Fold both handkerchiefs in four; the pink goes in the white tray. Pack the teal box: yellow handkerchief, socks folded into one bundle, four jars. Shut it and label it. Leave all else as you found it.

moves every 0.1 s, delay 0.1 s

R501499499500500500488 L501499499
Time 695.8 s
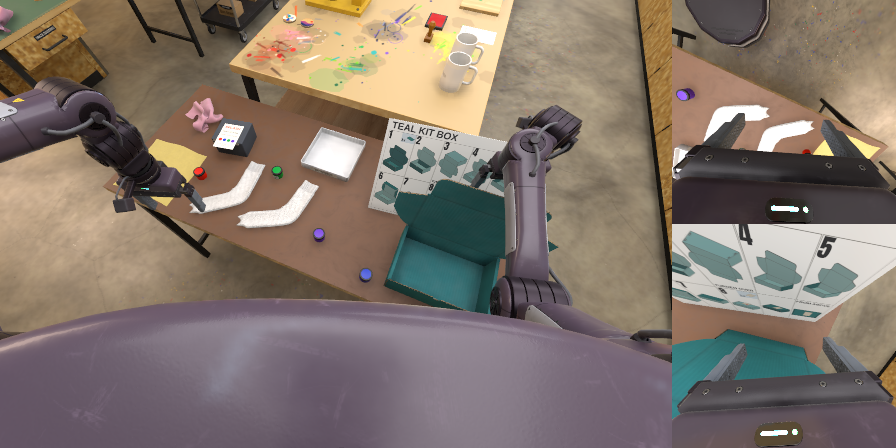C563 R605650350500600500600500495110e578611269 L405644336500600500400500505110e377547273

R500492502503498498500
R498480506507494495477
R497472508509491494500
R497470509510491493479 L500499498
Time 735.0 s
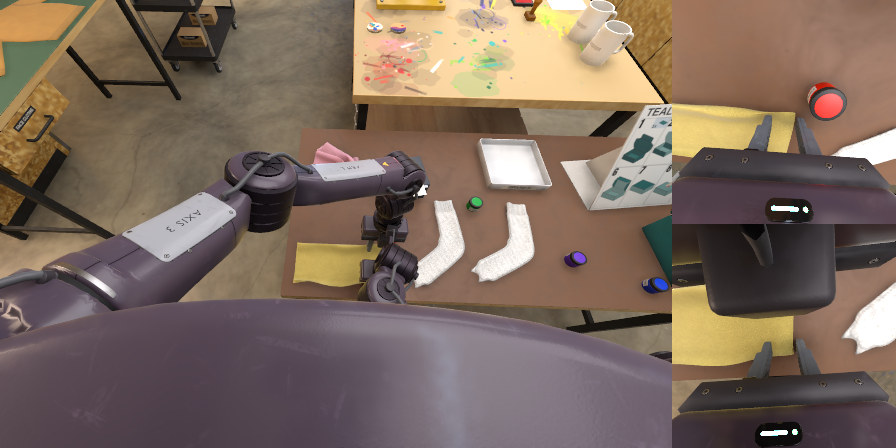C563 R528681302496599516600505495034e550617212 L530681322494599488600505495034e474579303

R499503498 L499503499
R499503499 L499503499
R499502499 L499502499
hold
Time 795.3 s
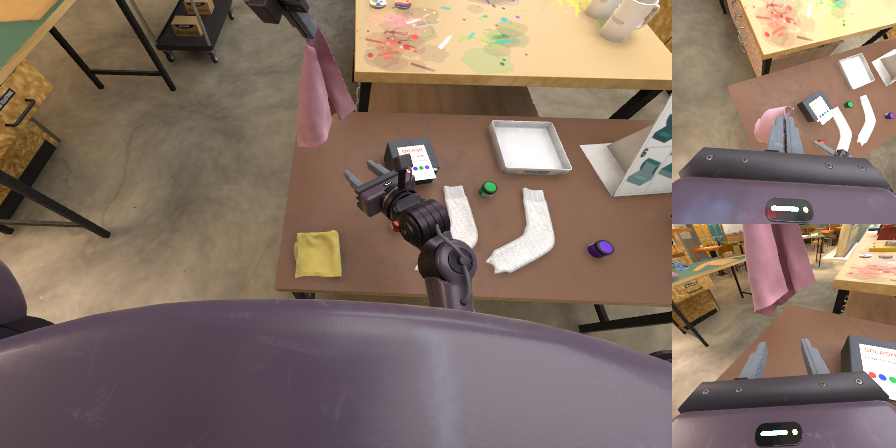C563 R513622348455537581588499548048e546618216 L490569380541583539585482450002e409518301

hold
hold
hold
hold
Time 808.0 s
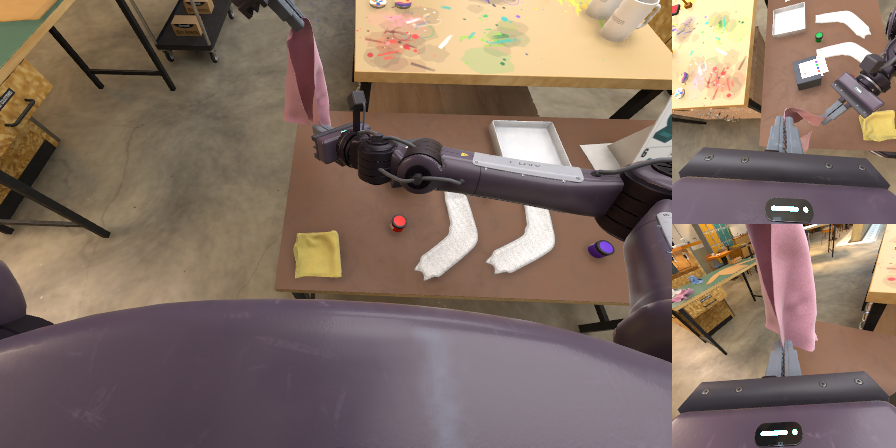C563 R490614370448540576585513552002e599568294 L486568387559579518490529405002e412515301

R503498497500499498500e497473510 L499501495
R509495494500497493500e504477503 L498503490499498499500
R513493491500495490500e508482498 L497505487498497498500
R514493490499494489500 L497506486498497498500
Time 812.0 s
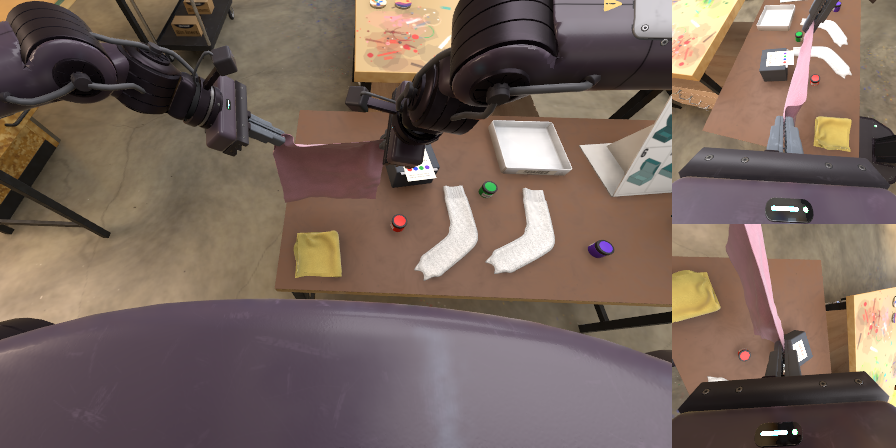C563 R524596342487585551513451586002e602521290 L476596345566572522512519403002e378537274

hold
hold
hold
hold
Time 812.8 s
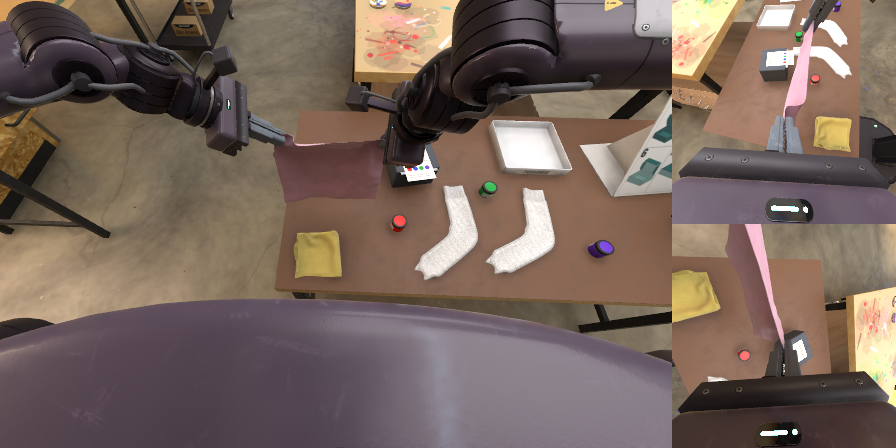C563 R524596342487585551513451586002e603521290 L476596345566572522512519403002e378537274

hold
hold
hold
R501507496498499498500 L500506496500500497500
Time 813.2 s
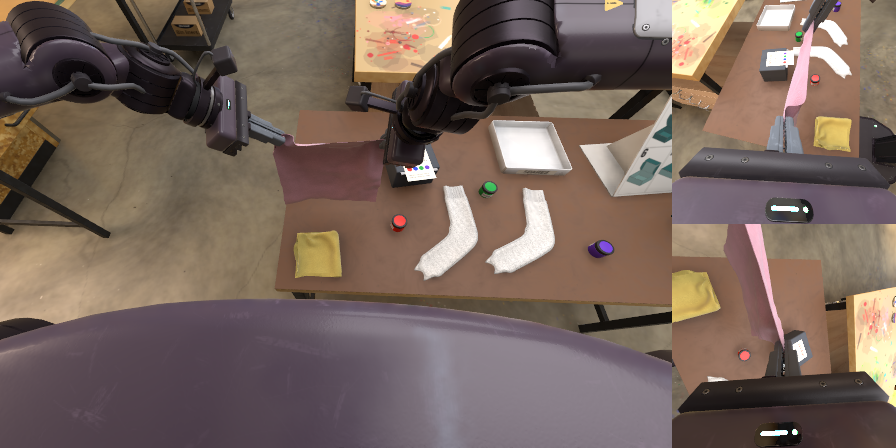C563 R524596342487585551513451586002e603521290 L476596345566572522512519403002e378537274

R502514493496499496500 L500514493499501494500
R501517492496499496500 L500517492498502493500
R501516492496500496500 L499516492498502492500e498507496
R502516492495500495500 L500516492498502492500e498506497
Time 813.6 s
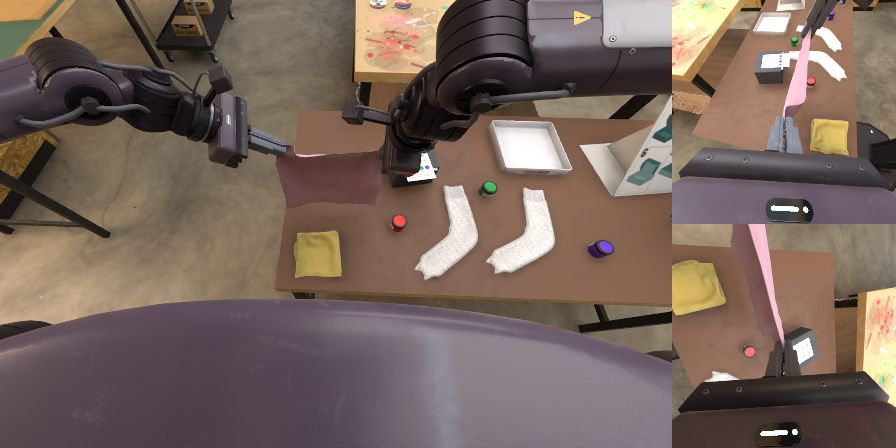C563 R524603339492589545510456589002e599522293 L476603342574565519511515402002e376540271

R502516492495499496500 L500515493498501493500e499506499
R502514496496499498500 L500514497498501496500
R502512501 L501512501499502499500
R502511504498500500500 L502511503499502500500
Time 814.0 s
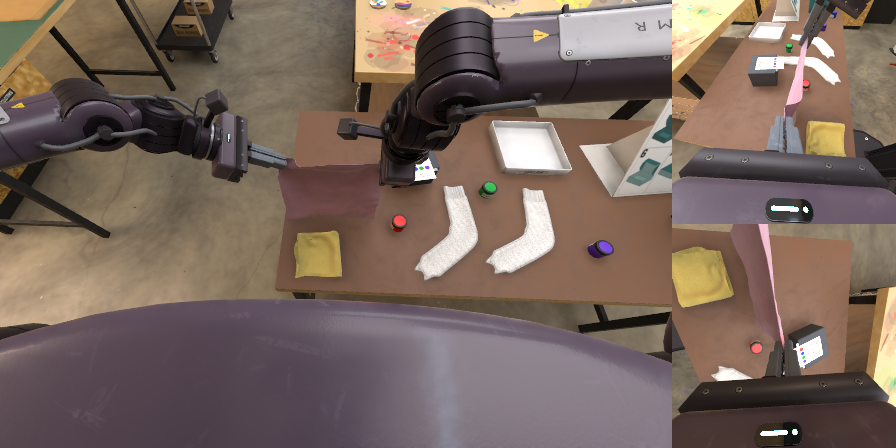C563 R525610338495592540507460592002e597524296 L475610341578560515510512401002e376542272

R501511505498500500500 L502511504499502500500
R501512508498500500500e495504504 L501512508
R501513511498500500500 L501513512
R501513514498500500500 L501513514
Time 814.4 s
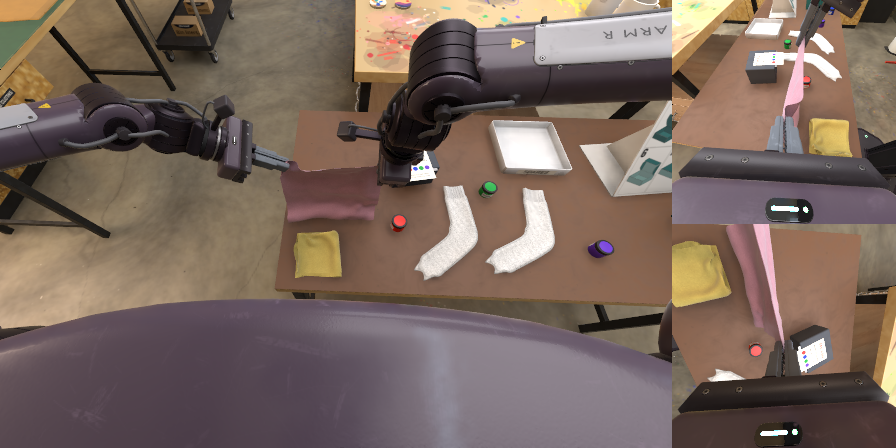C563 R525615342496593537507464593002e595526298 L476615345579560513508511401002e379543277

R502514514498499499500 L501514514499500501500
R502514514498499500500 L502514514
R502514514499500500500 L502514514500501500500
R502514514499500499500 L501514514
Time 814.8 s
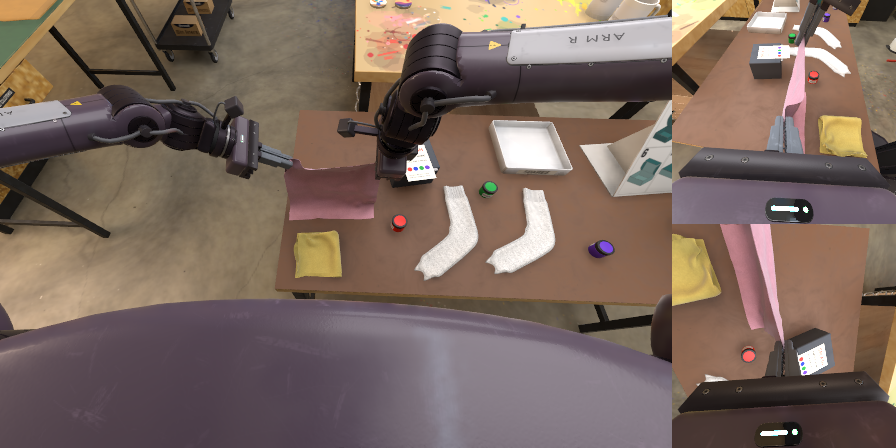C563 R525622349496594534507467594002e593530300 L476621352579561512507510401002e383544284

R501514514498500499500 L501514514500500500500
R501514514498500500500 L501514514
R501514514498500500500 L501513514500500500500
R502513514 L502513514
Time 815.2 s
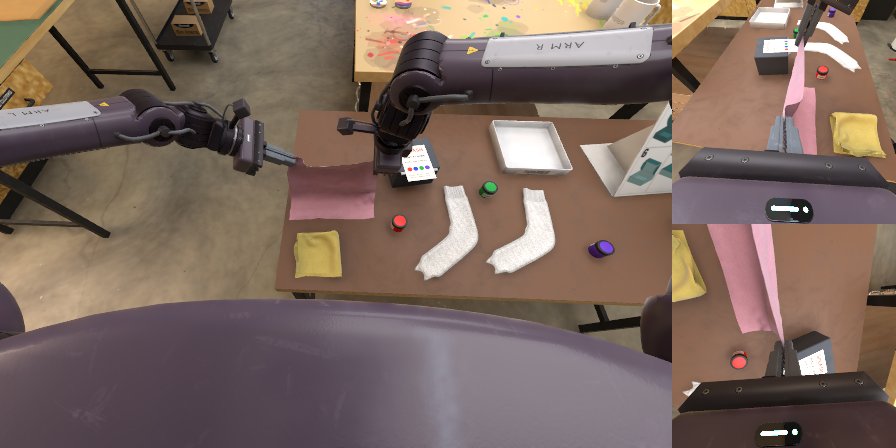C563 R526628356497595531506470595002e589534303 L476628358579561511507509401002e387547290

R502514514499500500500 L502514515500501500500
R502514514498500499500 L502514514
R502514514498500499500e485506507 L501513514
R501513514 L501513514500500501500
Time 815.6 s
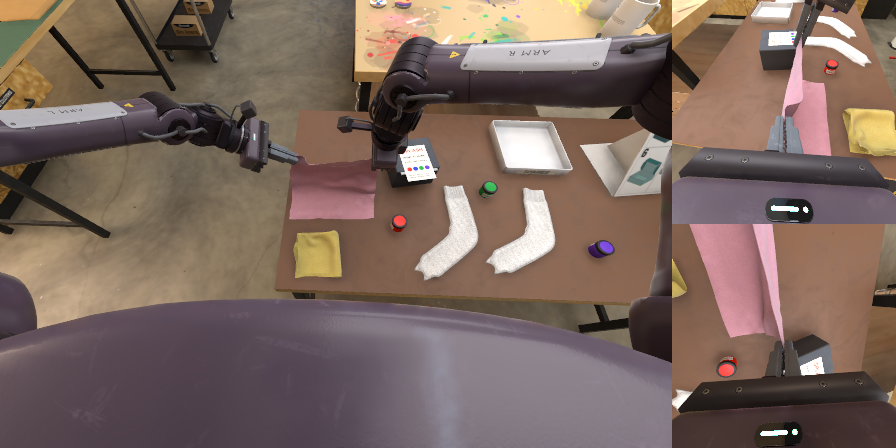C563 R526635362498596528506472596002e584537305 L477635365579560510506509401002e393551296

R501513514 L501514514
R502513515500500499500 L502513515
R502513515 L502513515
R502513515 L501513515
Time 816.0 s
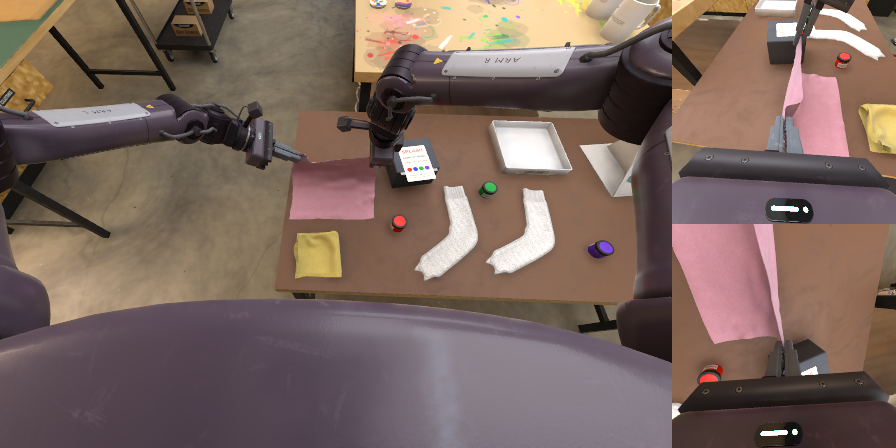C563 R526641369499596527506473596002e579541307 L477641372579561510505509401002e400555301

R502513515500500499500 L501513515
R502513514 L501513515
R501513514501500499500 L502513515
R501513515 L502513515
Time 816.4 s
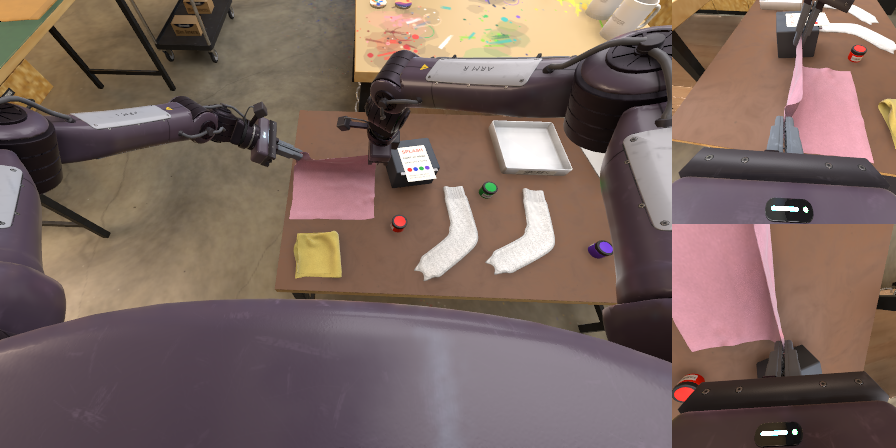C563 R527648376500596527505473596002e573546309 L478647379579561510505509401002e407561305

R502512514 L501512514
R502507508 L501507508
hold
hold
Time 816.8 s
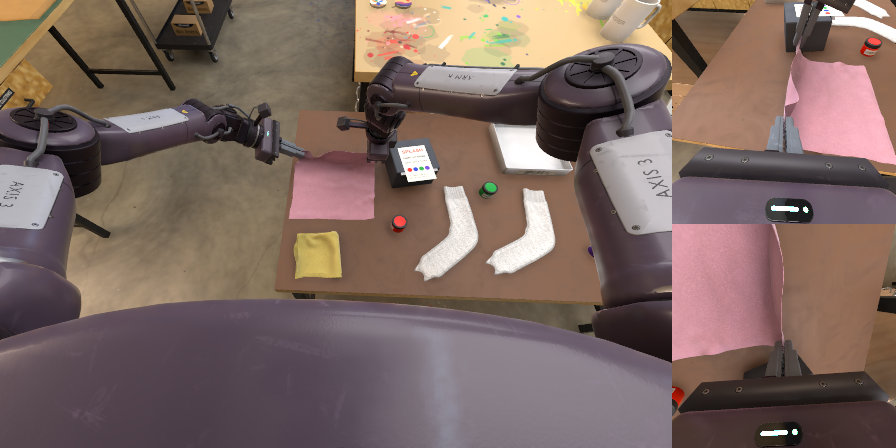C563 R527651380501596528505472596002e569549309 L478651383579561510505509401002e413564307

hold
hold
hold
R501500499
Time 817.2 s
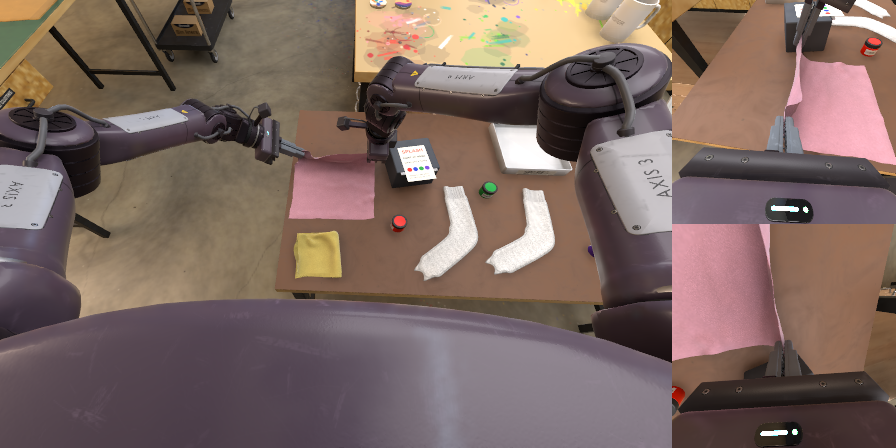C563 R527651381501596528505472596002e569549310 L478651383579561510505509401002e413564307

R501500499
hold
R501499499500500499500
hold
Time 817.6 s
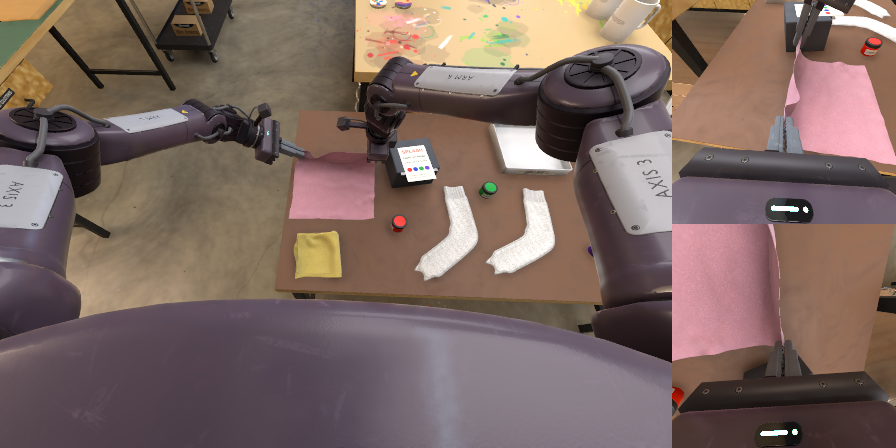C563 R527651381501596528505472596002e569550310 L478651383579561510505509401002e413564307

hold
R501492494502500500500 L500493494500499501500
R500486489504500500500 L500487488501498502500
R500483486504500500500 L500483485502498502500
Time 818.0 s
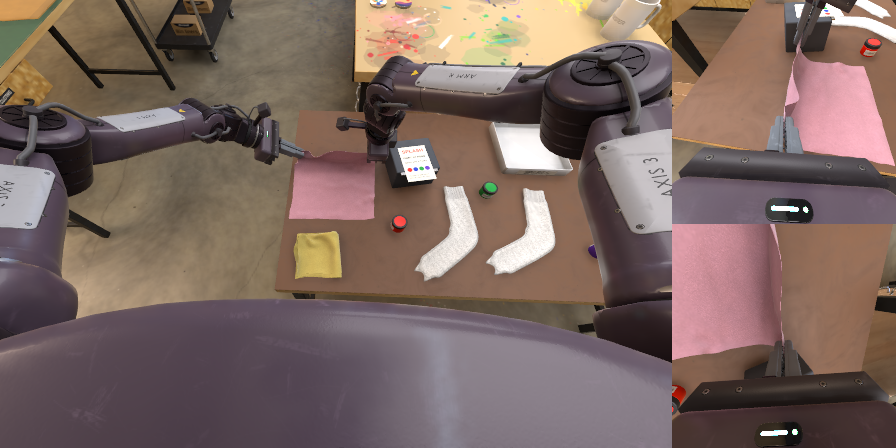C563 R527648378502595531505469595002e572547309 L478649381578562512507510401002e408561305

R500484486504500500500 L500484484502499502500
R501489487505500500500e509490498 L500489485501499502500
R501494486505500500500e510494497 L501493485501498501500
R500496485504500500500e509497497 L501494484502498501500
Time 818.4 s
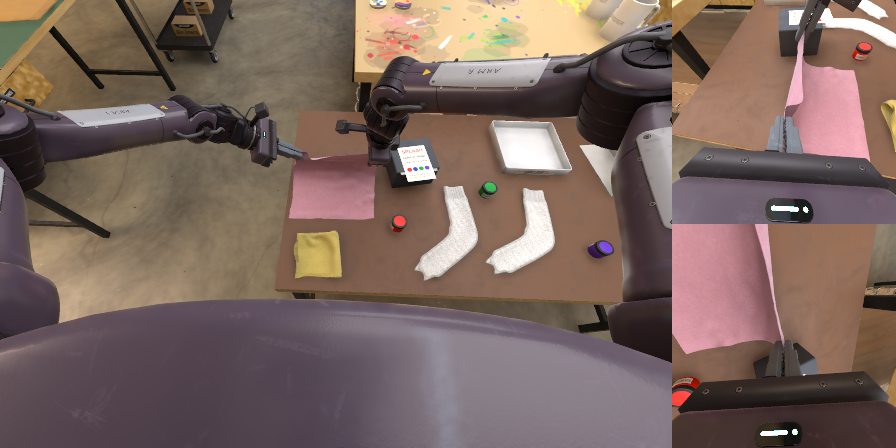C563 R527644373502593537505463593002e578543308 L477644375576564515509512401002e401556302

R500495485504500500500 L500494484502498501500
R500495484505500500500 L500494483502498502500
R500496484505500500500 L501495483502498502500
R501498485504500499500 L501498484502498502500e493495494
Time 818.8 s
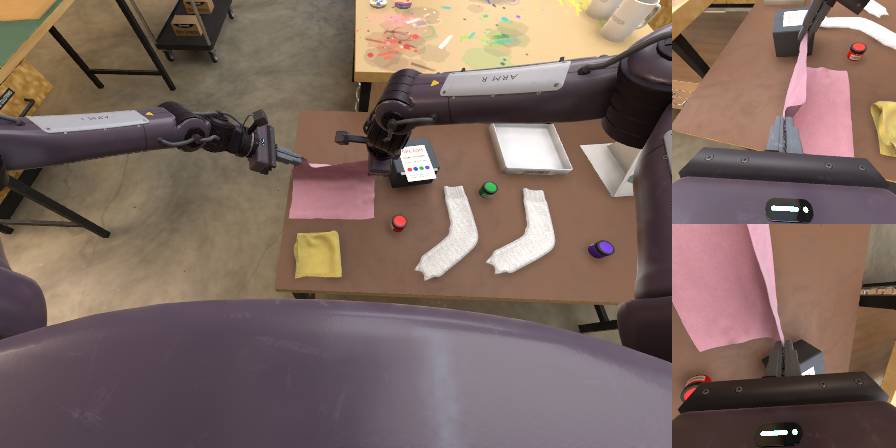C563 R526642367502590544505456590002e583541306 L477642369573565520512516402002e395553297

R500502485504500499500 L500501484502498502500e494497495
R500503485505500500500 L500502485502498502500e494498494
R500503485505500500500 L500502484502498502500
R500503484505500500500 L501502484503498502500
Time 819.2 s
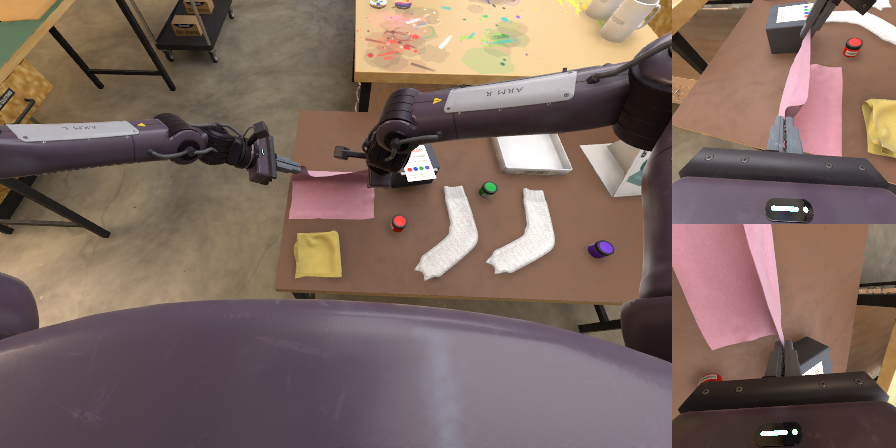C563 R526643361503587550505450587002e585542306 L477643362571566524515519403002e391552293

R500504484504500500500 L500503483503497502500
R500506485504500500500 L500506483502497502500
R499509486503500500500 L500508483502498502500
R499511486503500500500 L500510483502498502500
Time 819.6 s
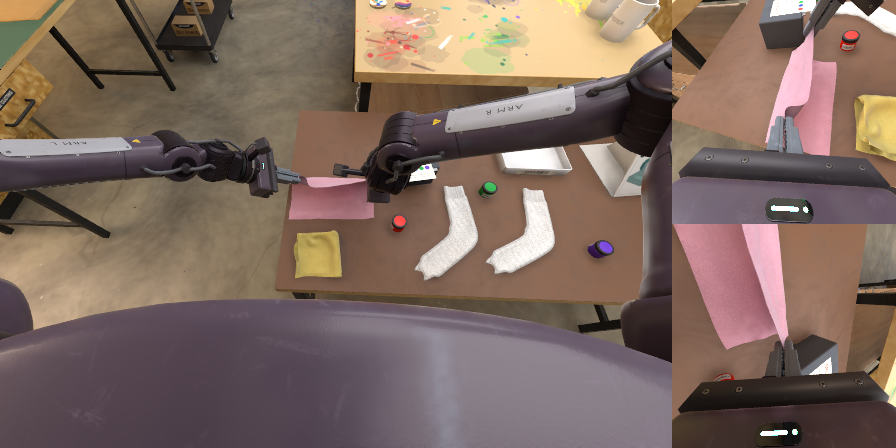C563 R526646355503584555505445584002e585544306 L477645355568568529518524404002e388552290

R499511486503500500500e496507502 L500510482502498502500
R499511485503500500500e495506502 L500510482503498502500
R499509487503499500500 L499509484503498502500e496509493
R500506491 L500506490e498507496
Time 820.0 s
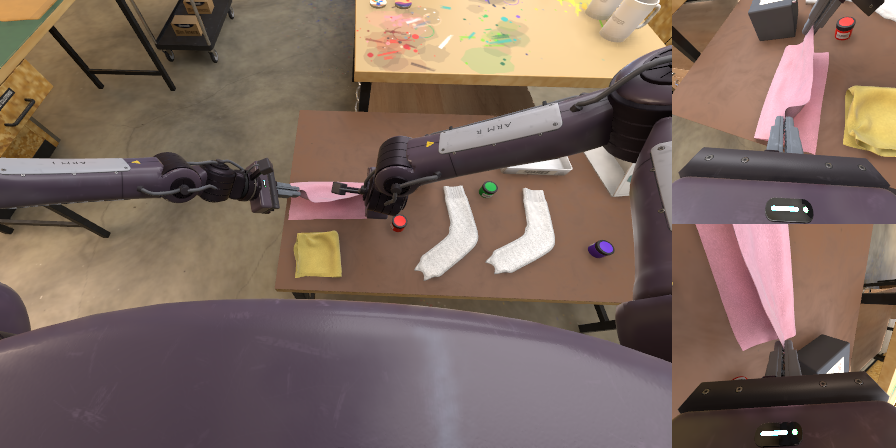C563 R525651349503581558504442581002e584547306 L476650348565568534520528406002e385555286

R501502496501500500500 Le500505499
L501499499500500501500
hold
hold
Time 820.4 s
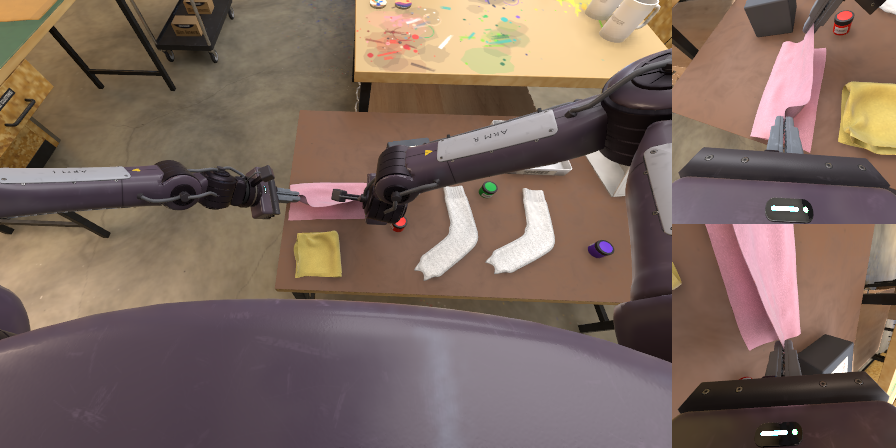C563 R525651348503581559504441581002e584547306 L476651347564569534520528406002e385556286

R500499499
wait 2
R501503497501500500500 L500503498501499501500
R501507495502500500500 L500506495502498501500
R500508494503500500500 L500507494503498501500
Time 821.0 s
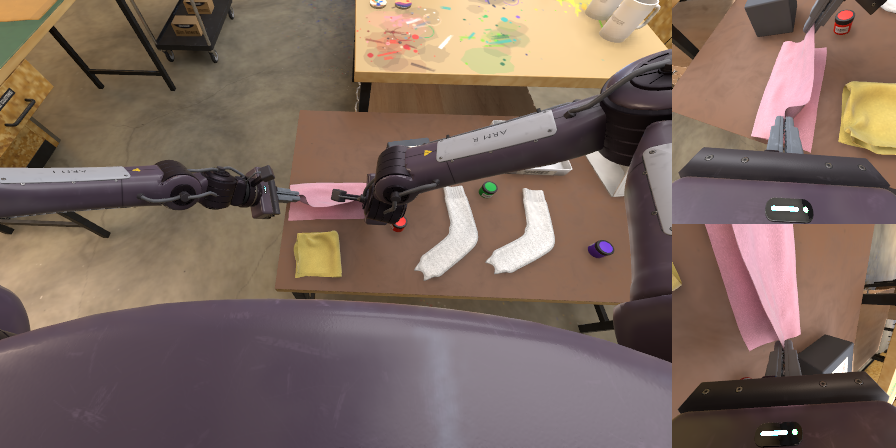C563 R525653348503580559504441580002e584549306 L476652347563569535521529407002e385557286

R500507493503500500500 L500507494503498501500
R500507493502500500500 L500507494502498501500
R500507494502500500500e500510499 L500507494502498502500
R501507495502500500500e502512497 L500507494502498502500
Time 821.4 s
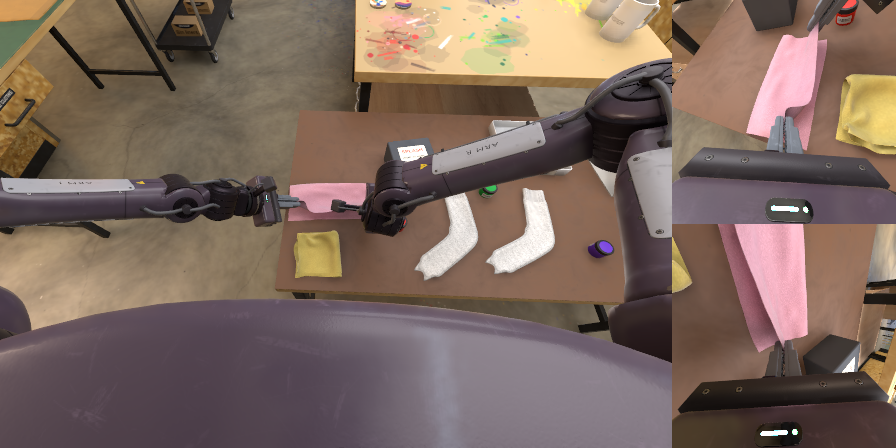C563 R525656345503578562504438578002e583552306 L476655345561569540523533408002e385559285

R501508495502500500500e503512498 L501507495502498502500
R500507495 L501507496503499502500
R500506495501500500500 L500507496502499502500
R501504496 L500504498501499502500
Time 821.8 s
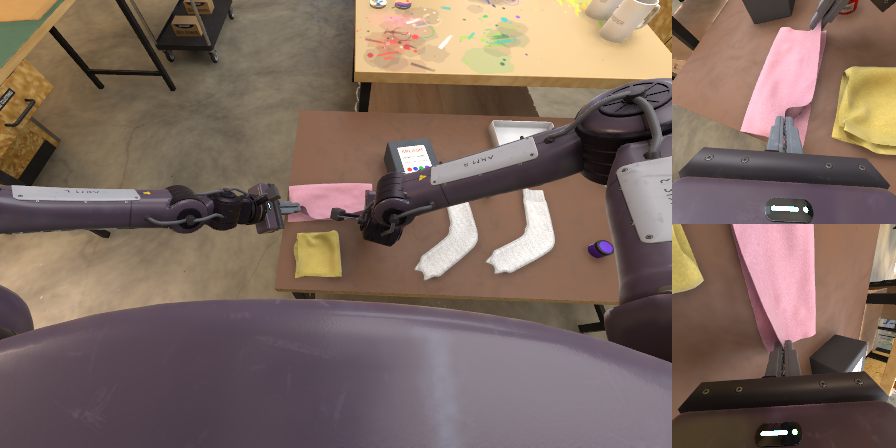C563 R524660344503577564504436577002e583556306 L476659343558569543524536410002e385561285

hold
hold
hold
R500498500500500500514 L500499498500500500514
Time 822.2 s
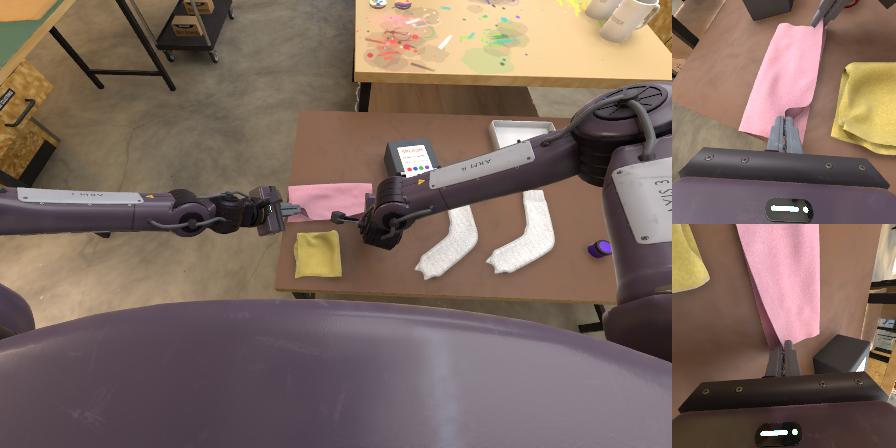C563 R524660343503577564504436577002e583556306 L476659343557569544524537410002e385561286

R500496500
L500499499
hold
hold
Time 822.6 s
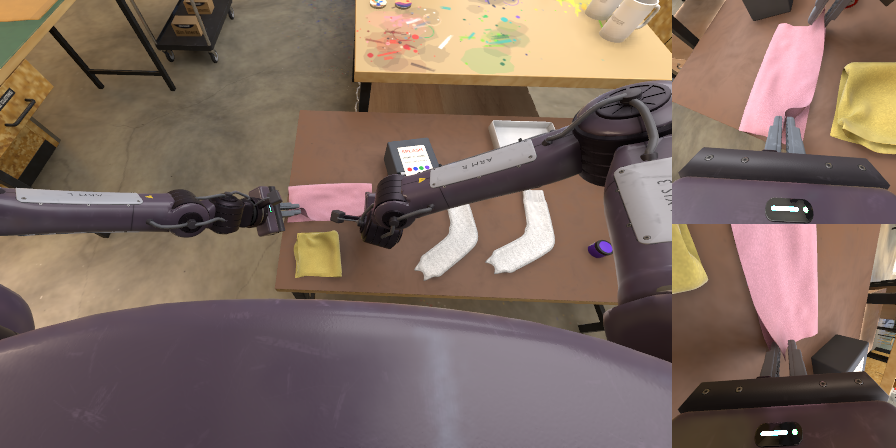C563 R524660343503577564504436577016e584556306 L476659343557569544524537410016e385561285

hold
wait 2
R500496496 L498496497
R500493493501500500503 L496493495500500500503
R501491492 L495491494
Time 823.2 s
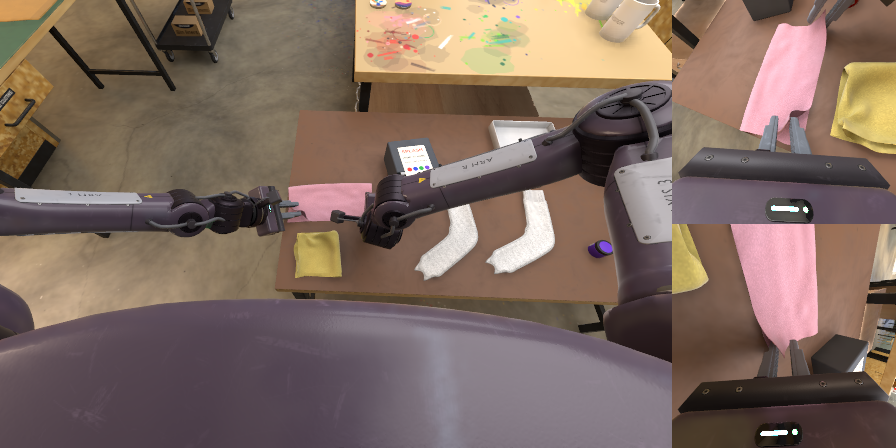C563 R524659342503577564504436577016e584556305 L475658342557570544524537410016e384560284

R501492492500500500504 L495491494500500500504
R501492493 L495492494
R500491493499500500507 L494492495500500501503
R500489494497500500500 L494489494499501502500
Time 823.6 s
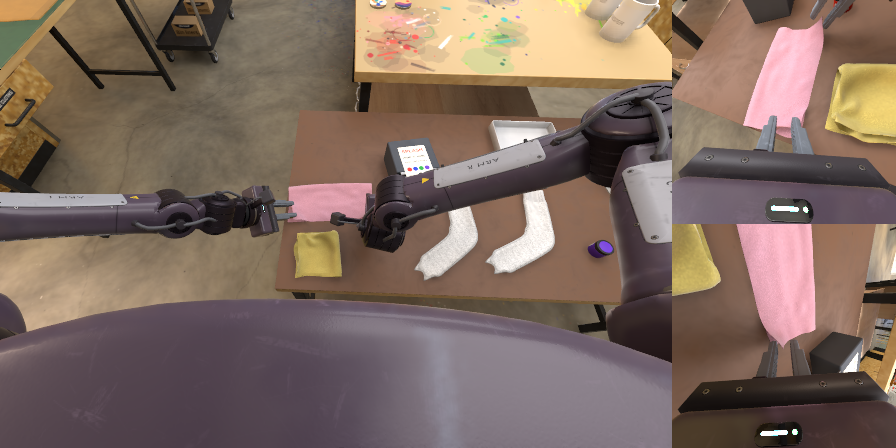C563 R524655339503577564504436577023e586556305 L472655340557570544524537410023e381557280

R500486494495500500503 L494485494497502504503
R501484494494500501500 L494483494496503505500
R501484494494500501500 L494484495497503504500
R501490497496501500500 L497490496498502503500
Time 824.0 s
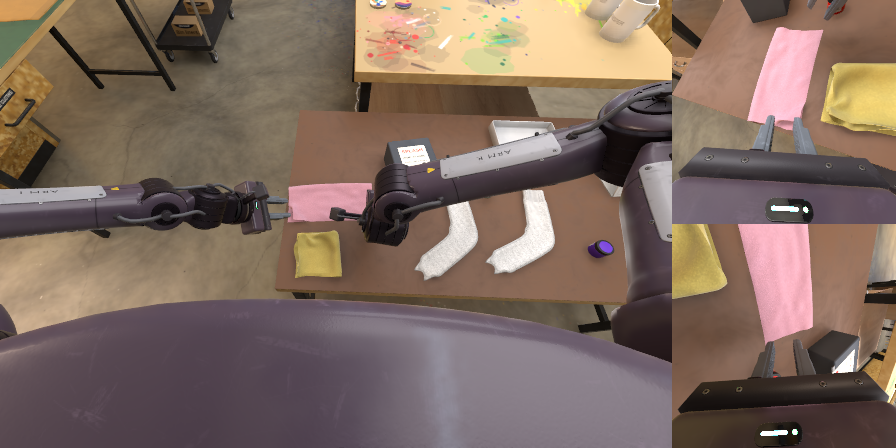C563 R524649337502581558504442581026e589553304 L469648338554574539519535408026e378553276

hold
R500500499 L501499499500500500500
hold
hold
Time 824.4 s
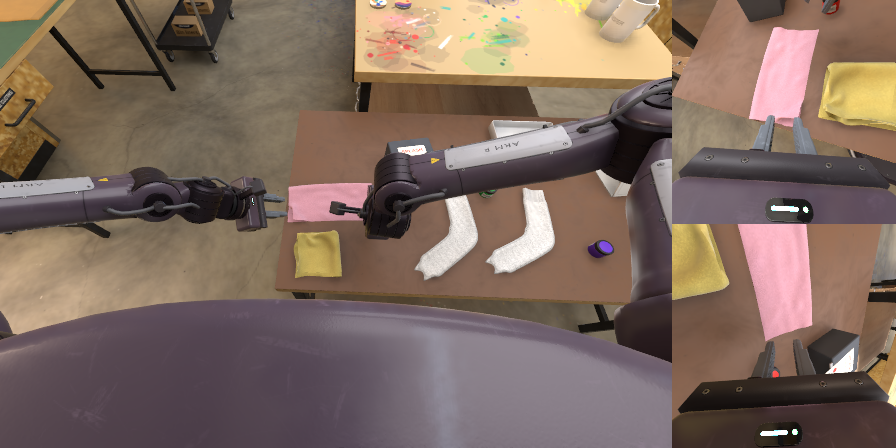C563 R524648337503583556504444583026e589553304 L468647337553576538518534408026e378552276

hold
R494499499499505503500e492501503 L501500503496494501500
R487499499498511507500 L501500508491488501500
R485498499497514508500 L502499510489486501500
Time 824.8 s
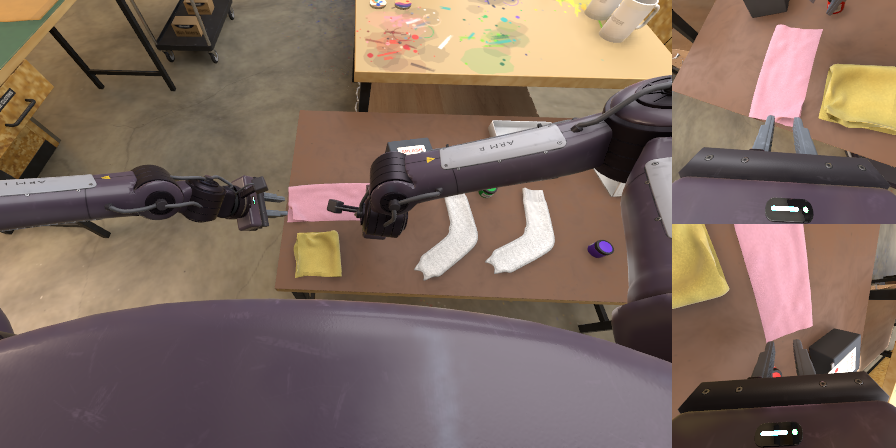C563 R521648337503584554514446583026e586554305 L468647339549578537526528407026e380552279

R486498499497514508503 L502499509489486501500
R486498499498514508500 L501499509489486501500e511494519
R486498498498514508500 L501499509489486501503
R486499499497513507500 L502499509489486502500
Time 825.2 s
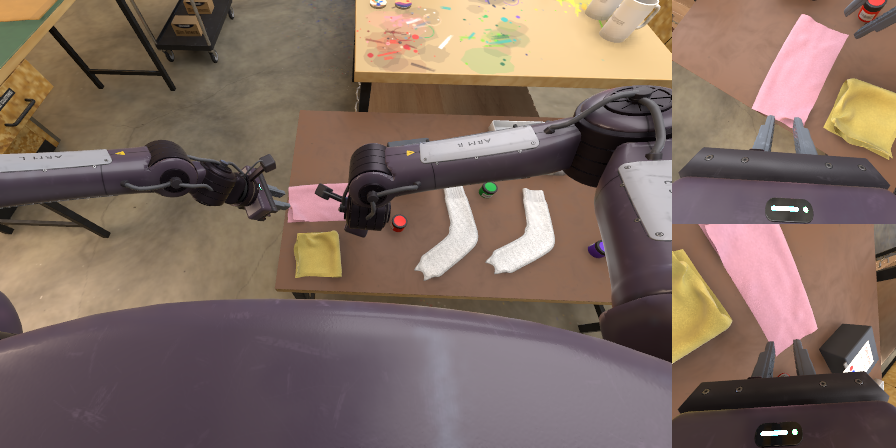C563 R515647336504586550538452579029e581558307 L469647344541585533545513412026e384551286

R486499499497513507500 L502499509489487502500
R485498499497514508500e485499504 L501499509490487501500
R485498499498514508500e483491506 L501499508490486501500
R485497499498513508500e484489505 L502499508489486501500
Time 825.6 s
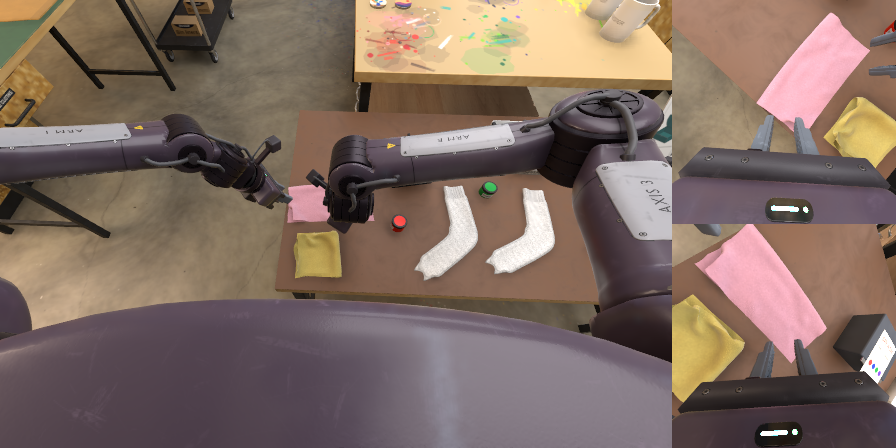C563 R508647337504589546559461571029e574558308 L469647348533591526562500422029e390550293

R486498498497513508500e487491504 L502500508489486502500
R486498499497514508500e488499502 L502499509489486502500
R486499499498514507503e488506501 L502500508490487501500
R483501499498513506500e485508501 L502501507492487502500
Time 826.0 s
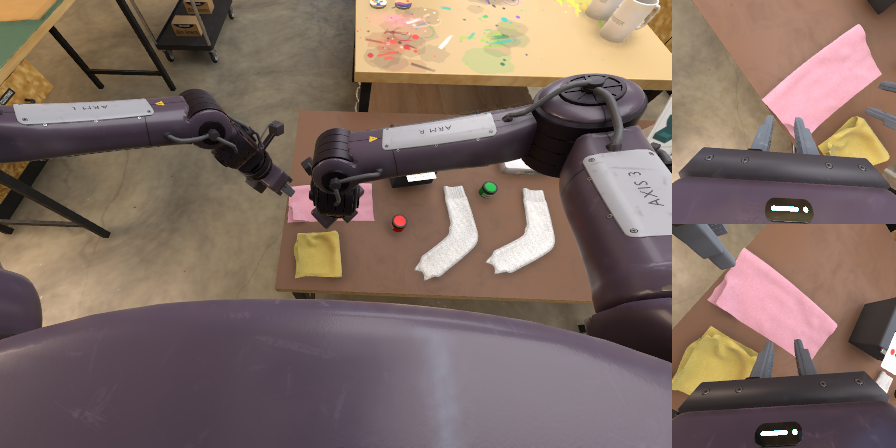C563 R501646336503591541576471558029e568557309 L470647352527595517577489438029e397550299

R480503500497513505500e481509501 L501502504494486503503
R479503500497513505500e478509500 L502502504495485504500
R480504500497513505500e480507500 L502503504496486504500
R480504500497513505500e479508499 L503503504496486504500
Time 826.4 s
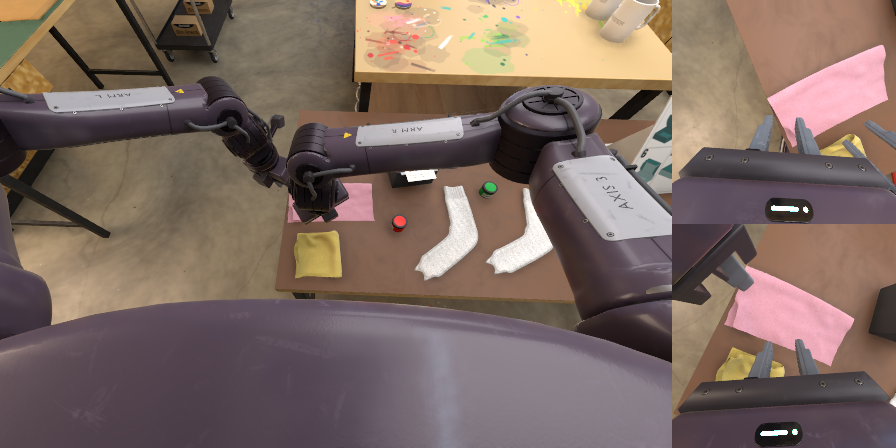C563 R492648337504593536588480542032e559560310 L470649354519597514590489457032e403550304

R480504501497513505500 L502503504495486504500
R480504500497513505500 L502503504495486504500
R480503500498513505500 L502503504495486503500
R480503500498513504500 L502502504496486503500
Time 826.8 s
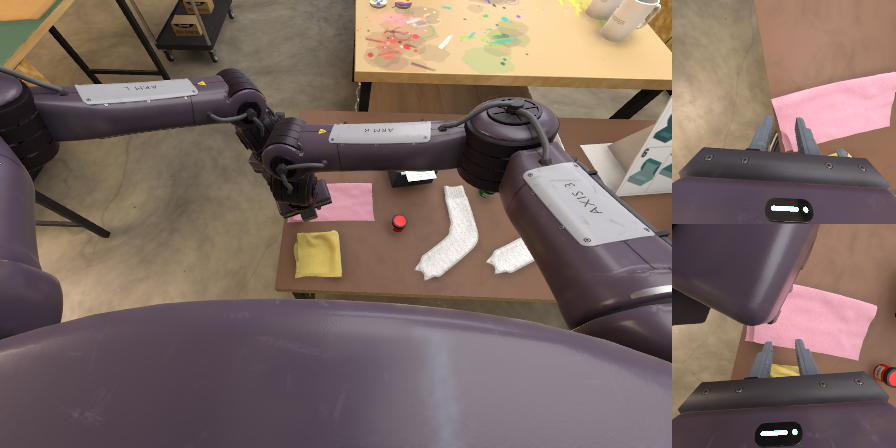C563 R483650338504595531596488524032e550564309 L471650356511599509597491478032e410552308

R479504500497513505503 L502503504496486504503
R479504500497513505500 L502503504495486504500
R481504500498512504500 L503502503495486504500
R489501500499508503500 L502501501
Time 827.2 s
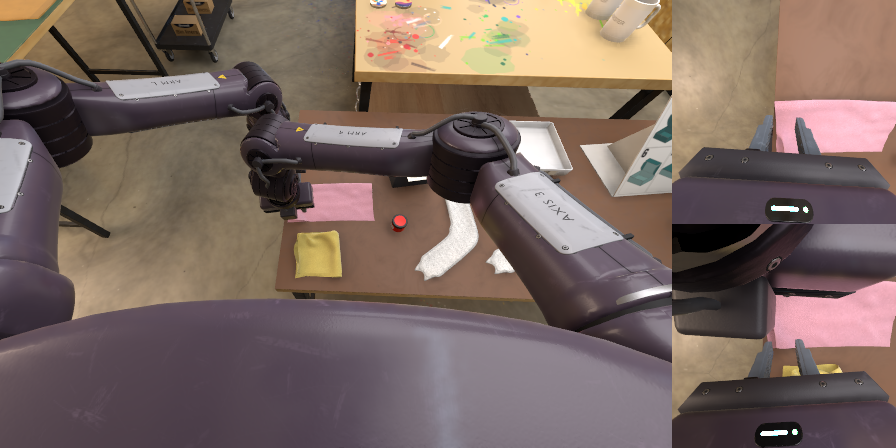C563 R473652338503596527600495505032e541567306 L472652359504600504600496500035e417554311

L501500500500497501500
R501499499 L500499499
hold
hold
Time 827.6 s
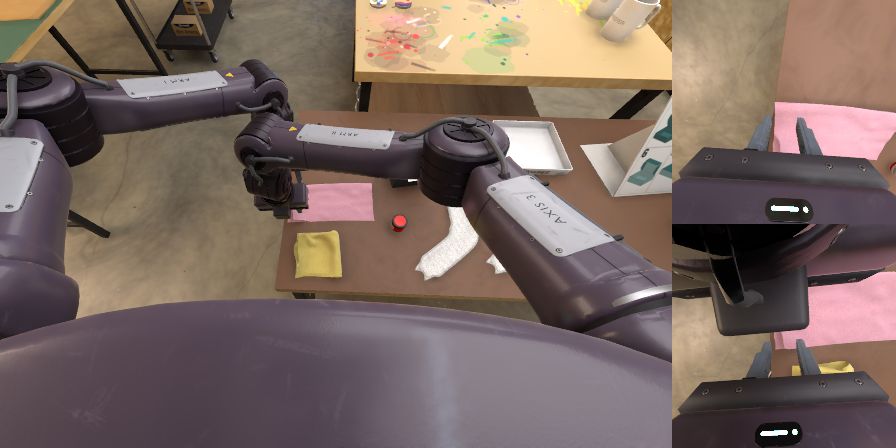C563 R473652338503596526600496503035e540567306 L472652359503600504600497503035e418554311

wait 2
R501507499 L500507498
R502514499500500499503 L500515498500501499500
R502517499 L500518498
R501515499500500499500 L500516499500500499500
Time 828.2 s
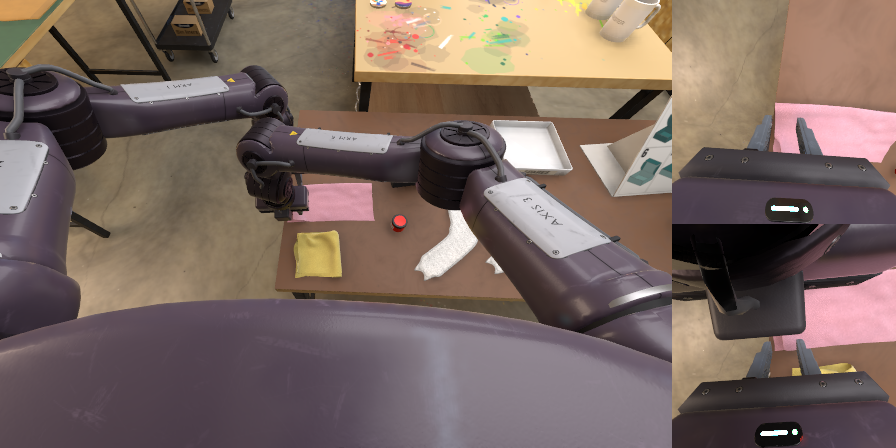C563 R473656338504596526600495503035e539570305 L471656359504600504600496502035e418557311

R502511498 L501511498
R501506499 L501505499
R501503499 L501503499
R501503498 L501504499
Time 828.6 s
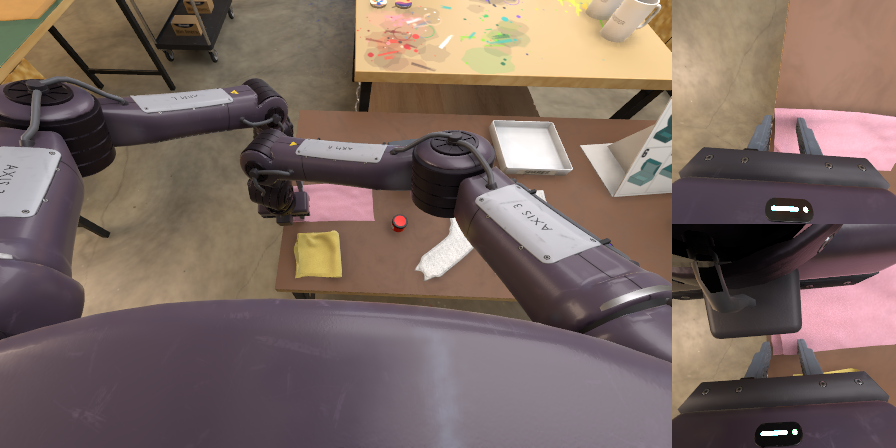C563 R473661338505596526600494503038e538571304 L471661359505600503600495502035e419559311

R501504499 L501504499
R501504499 L500503499
L500501499
hold
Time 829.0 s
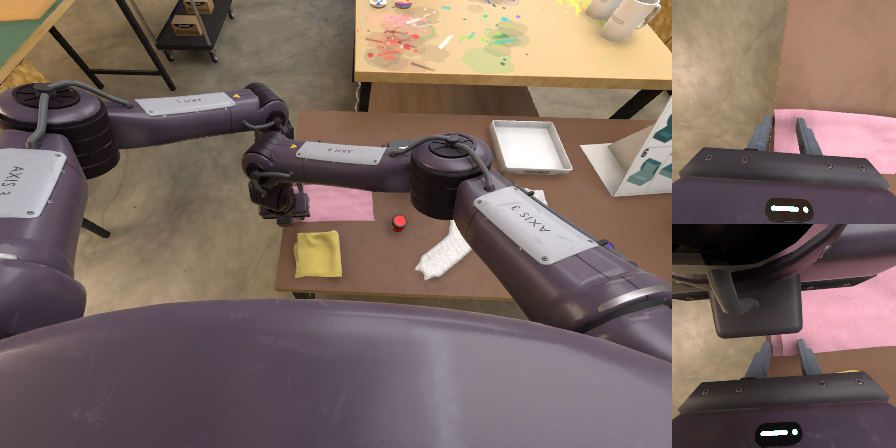C563 R473662339504596526600495503037e538572304 L471663359505600503600495502035e420560311

hold
L500500499500500501500
R501502499500500499493 L501500499500500502492
R502502499
R502502499500500499490 L501501499500500501487
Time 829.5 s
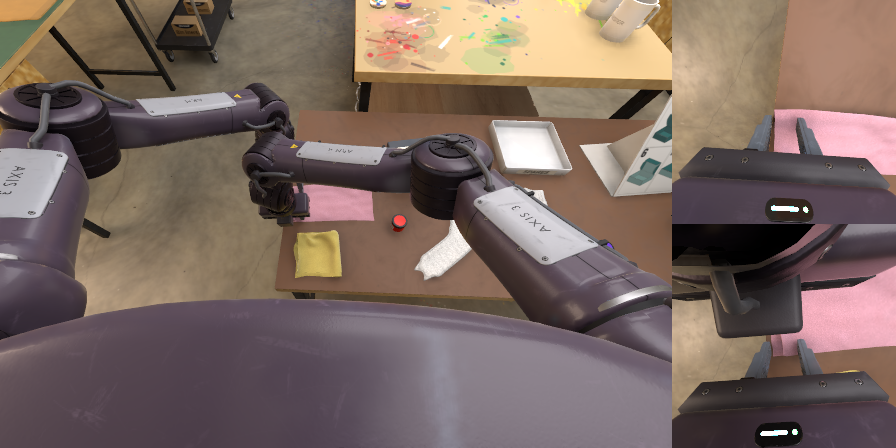C563 R473662339505596526600494503037e538572304 L471663359503600503600497502035e420560312

R502502499500500499490
R505502499500500498490 L501501498500500500494
R505502499500500498500
R505502499500500497490 L501501499500500500495
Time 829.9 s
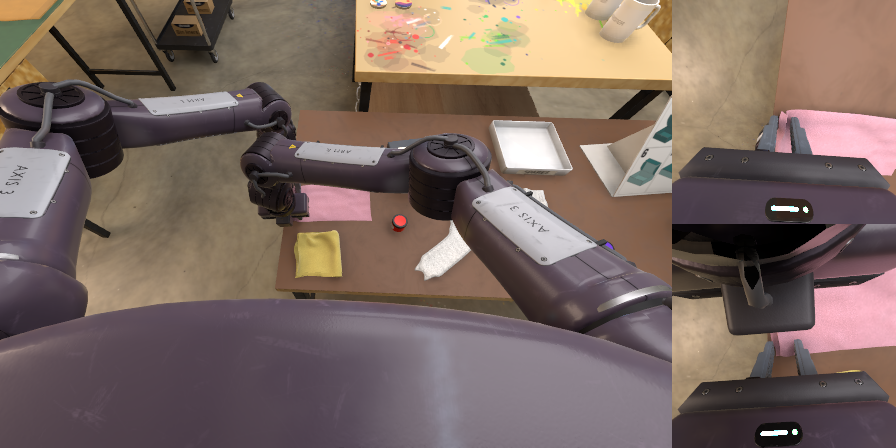C563 R472662339505596526600494503028e537572304 L472663359504600503600496502017e421560312

R506502499
L501501498500500500496
R506502499500500498490 L502501498
R506502499500500497490 L502501498500500500495
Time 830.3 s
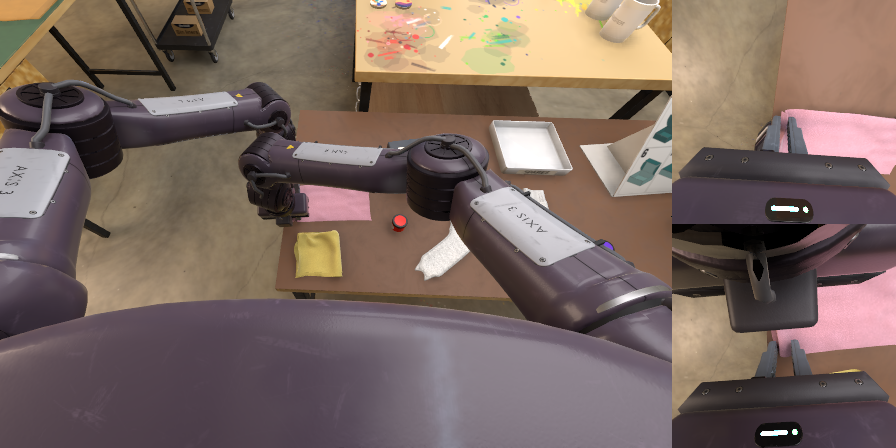C563 R473662338506596526600493503020e537572304 L472663359504600503600496503010e421560312

R507502499500500497490 L502501498500500500495
R507502500500500497491 L502501498
R505502500500500498495
R504502500500500498495 L502501499
